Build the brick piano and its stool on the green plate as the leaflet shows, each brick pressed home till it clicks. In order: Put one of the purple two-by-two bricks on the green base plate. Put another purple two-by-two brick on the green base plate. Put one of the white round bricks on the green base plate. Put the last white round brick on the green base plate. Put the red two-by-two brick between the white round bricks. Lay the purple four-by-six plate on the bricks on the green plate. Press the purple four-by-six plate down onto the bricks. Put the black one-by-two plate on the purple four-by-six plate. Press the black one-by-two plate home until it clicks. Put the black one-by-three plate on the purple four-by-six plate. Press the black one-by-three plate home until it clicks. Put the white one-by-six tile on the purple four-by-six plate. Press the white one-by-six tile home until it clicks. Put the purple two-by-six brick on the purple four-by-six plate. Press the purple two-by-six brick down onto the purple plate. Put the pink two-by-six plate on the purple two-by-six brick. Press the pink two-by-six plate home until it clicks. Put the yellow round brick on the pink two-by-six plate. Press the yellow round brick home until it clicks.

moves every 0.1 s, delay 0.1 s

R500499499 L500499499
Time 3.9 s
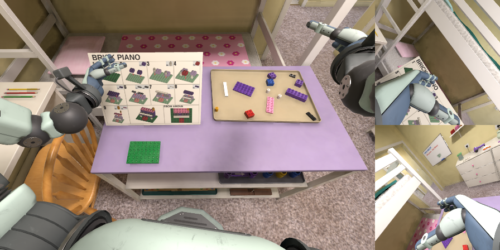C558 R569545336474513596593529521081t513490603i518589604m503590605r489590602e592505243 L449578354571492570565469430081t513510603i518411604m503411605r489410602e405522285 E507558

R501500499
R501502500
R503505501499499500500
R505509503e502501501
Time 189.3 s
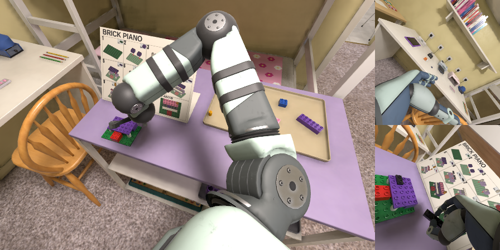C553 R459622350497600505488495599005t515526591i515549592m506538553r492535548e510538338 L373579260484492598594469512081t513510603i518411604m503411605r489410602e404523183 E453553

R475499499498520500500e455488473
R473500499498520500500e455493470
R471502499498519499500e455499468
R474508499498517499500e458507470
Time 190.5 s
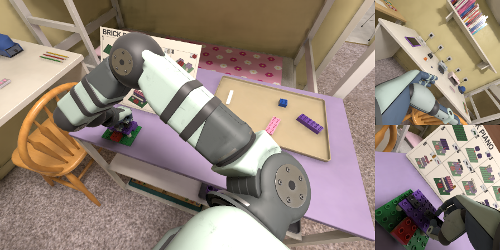C553 R441631350501600499532500595005t515526591i515549592m506538553r492535548e480539317 L373579260484492598594469512081t513510603i518411604m503411605r489410602e404523184 E453553

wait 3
R502499500
R503500501
hold
hold
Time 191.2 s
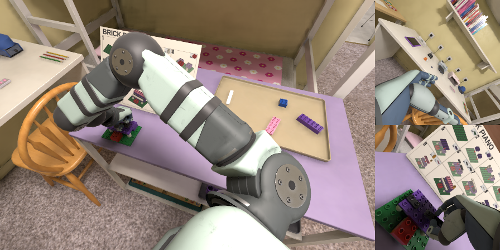C553 R441631350501600499532500595005t515526591i515549592m506538553r492535548e480539317 L373579260484492598594469512081t513510603i518411604m503411605r489410602e404523184 E453553

hold
R502500500501500505500
R503501500503500510500
R504501500504500512500
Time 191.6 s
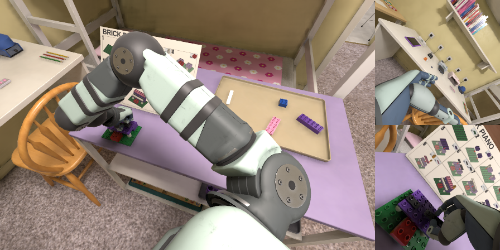C553 R441631350496600500531501595005t515526591i515549592m506538553r492535548e483538319 L373579260484492598594469512081t513510603i518411604m503411605r489410602e404523184 E453553

R503501500504499512500
R503501500504499512500
R503502500503500512500
R502503500502500508500
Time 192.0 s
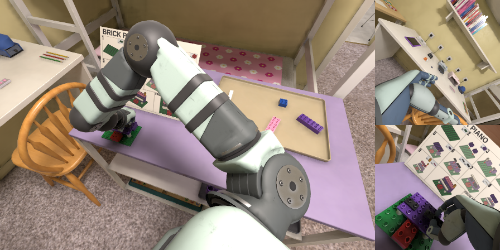C553 R441632351479598506531501595005t515526591i515549592m506538553r492535548e487536323 L373579260484492598594469512081t513510603i518411604m503411605r489410602e404523183 E453553

R501503501
R501502500
hold
hold
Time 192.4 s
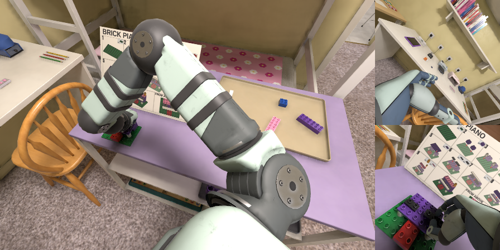C553 R441633351474596507531501595005t515526591i515549592m506538553r492535548e488537323 L373579260484492598594469512081t513510603i518411604m503411605r489410602e404523183 E453553

hold
hold
R501500500
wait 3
R501501500500501500500
R500502500
R500502499
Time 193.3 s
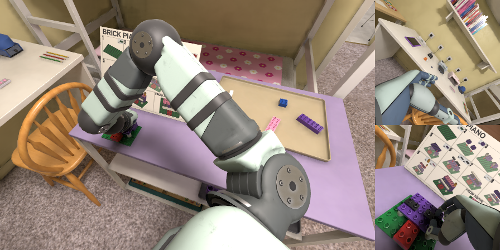C553 R441633351475596507531501595005t515526591i515549592m506538553r492535548e487538323 L373579260484492598594469512081t513510603i518411604m503411605r489410602e404523184 E453553

R501502499
R501503500
R501503500
hold
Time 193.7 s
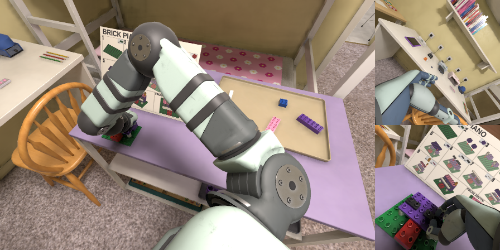C553 R441634351475596507532501595005t515526591i515549592m506538553r492535548e486538323 L373579260484492598594469512081t513510603i518411604m503411605r489410602e404523184 E453553

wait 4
R502501500
hold
hold
R501500500t500503498i501497498
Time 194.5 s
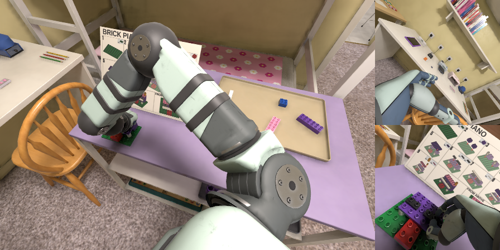C553 R441634351475596507531501595006t515525591i515549592m506538553r492535548e486538323 L373579260484492598594469512081t513510603i518411604m503411605r489410602e404523184 E453553

Rt500501500i500499500
R501499500t500499500i500501500
Rt500499500
R502496500t500498500i500502500
R502492500500500499500t499496500i499506500m500499504r500499503
R501491500498500493500i499507500m500498506r500499505
R499493500496500486500t500498500m500498506r500498505
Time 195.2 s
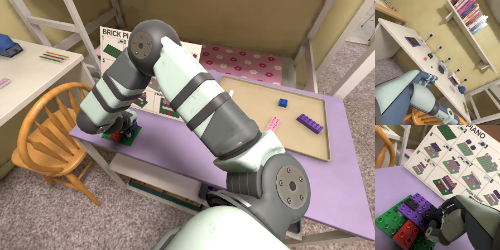C553 R441632351479597506531501595011t514522591i515554592m506536556r492534550e486537322 L373579260484492598594469512081t513510603i518411604m503411605r489410602e404523183 E453553

R498495501495500483500m500500505r500499505
R498496500495500484500t500501500m500501504r500500503
R500497500497500490500e486504487
hold
